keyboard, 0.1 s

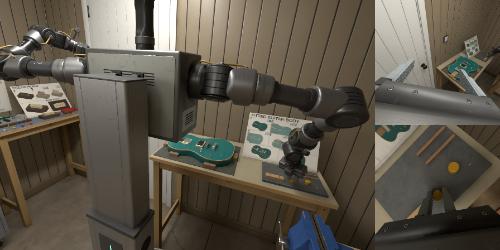R 566 528 769, 39 88 28, 58 0 -81, 24. L -518 -13 1138, 84 29 46, 40 25 -88, 110. Base. Camera 1422, 2 33 94, 100 -6 0

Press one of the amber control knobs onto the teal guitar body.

R> a3 r18 w2 x11
